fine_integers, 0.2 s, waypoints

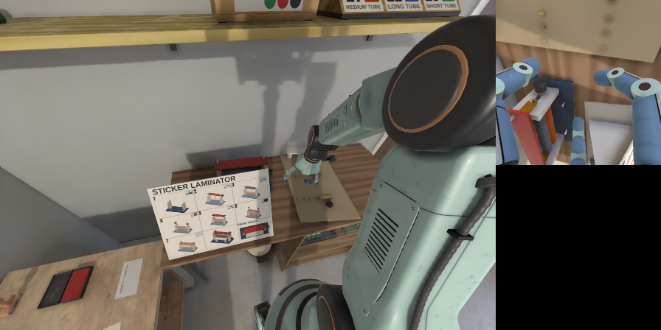R 425 -153 175, 23 -8 -97, -77 60 -23, 85, tips 0 -56 147, 25 14 145, -59 34 149. Base. Camera 46 189 715, 67 -19 -72, -27 -96 0
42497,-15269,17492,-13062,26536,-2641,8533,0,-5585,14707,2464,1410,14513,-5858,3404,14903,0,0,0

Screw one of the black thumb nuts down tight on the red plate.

39481,-19863,15578,-11515,27825,-2321,7796,0,-4785,14707,2442,1395,14664,-5458,3104,14703,-14,-10,0
